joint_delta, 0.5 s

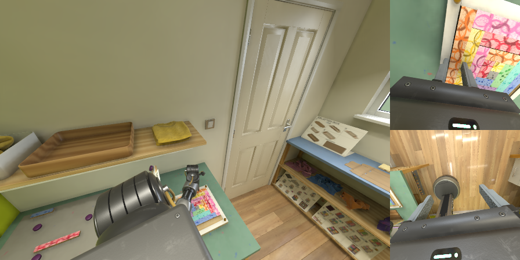R joints 120 41 -107 119 -82 21 166, 459 -279 454, 0 0 -100, 0 -100 0, 110. L joints 13 14 44 75 18 -93 -70, 372 606 40, 1 0 -100, -12 -99 0, 31. Torso joints 925. Base. Head 61 28. Camera 95 80 849, 43 77 -47, 87 -49 0

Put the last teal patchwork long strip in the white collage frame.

R500501500501500500500500 L463480475601499438500500 B500500500 E499500
